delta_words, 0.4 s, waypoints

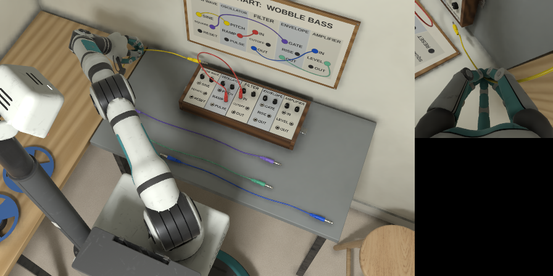R -291 1384 1116, 60 69 40, -70 21 68, 4, tips 0 -9 147, 9 -2 147, 6 9 146, -6 8 146, -11 -3 147. Base. Camera 2347, -3 88 48, 100 3 0

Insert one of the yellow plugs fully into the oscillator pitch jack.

R down 1 close 1t500500499i499499499m499498500r499499501l502500500 B500500500
